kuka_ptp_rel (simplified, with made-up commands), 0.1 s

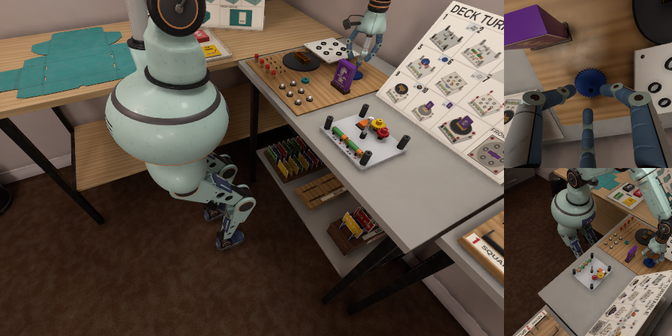R joints 4 41 81 1 50 -52, 564 -46 876, 0 0 -100, 69 73 0, 42, tips 0 -29 146, 26 15 146, -25 14 146. Torso joints 263. Base. Camera -155 -623 1278, 30 57 -77, 89 -45 2

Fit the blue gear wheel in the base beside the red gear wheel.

PTP_REL {A1 -0.08, A2 0.21, A3 0.13, A4 0.10, A5 -0.47, A6 0.05}
GRIP(42.5)
